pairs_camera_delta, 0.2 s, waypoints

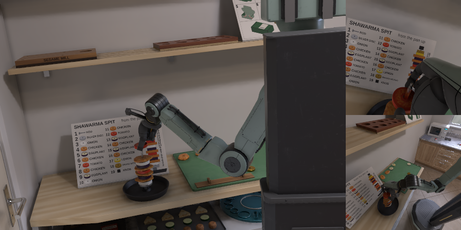R -135 132 1518, -27 92 30, 2 -30 95, 29, tips 22 24 131, 22 89 132, 8 54 77, -13 51 69. Base. Camera 1617, -9 -96 -28

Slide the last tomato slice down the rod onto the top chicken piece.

position x=+3 y=+31 z=+9 rotation rx=+0.1 ry=+0.0 rz=+0.2 grip=-3 thumb thumb_x=+0 thumb_y=+2 thumb_z=+0 index index_x=+1 index_y=-2 index_z=+0 middle middle_x=+0 middle_y=+0 middle_z=+0 ring ring_x=+0 ring_y=+0 ring_z=+0 | base forward=+0 left=+0 turn_left=+0.0
